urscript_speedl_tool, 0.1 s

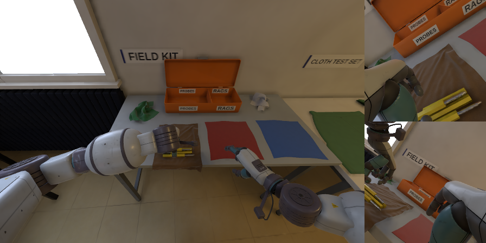R 220 535 292, -20 83 53, -29 -56 77, 53, tips 22 8 153, 21 108 154, 9 54 93. L -40 576 387, 0 100 0, 7 0 -100, 26, tips 24 -26 133, 25 -91 135, 9 -54 93. Base. Head 0 45. Camera 1447, 0 71 71, 100 0 0

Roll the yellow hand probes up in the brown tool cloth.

speedl(in_tool([0.000, 0.000, 0.000, 0.00, 0.00, 0.00]), a=5) # right
rq_move(141) # right
set_thumb([0.000, 0.000, 0.000]) # right
set_index([0.000, 0.000, 0.000]) # right
set_middle([0.000, 0.000, 0.000]) # right
speedl(in_tool([-0.006, 0.002, -0.026, 0.00, 0.00, 0.00]), a=5) # left
rq_move(198) # left
set_thumb([0.000, 0.000, 0.000]) # left
set_index([0.000, 0.000, 0.000]) # left
set_middle([0.000, 0.000, 0.000]) # left
set_base([0.000, 0.000, 0.00])
set_head([0.00, 0.00])
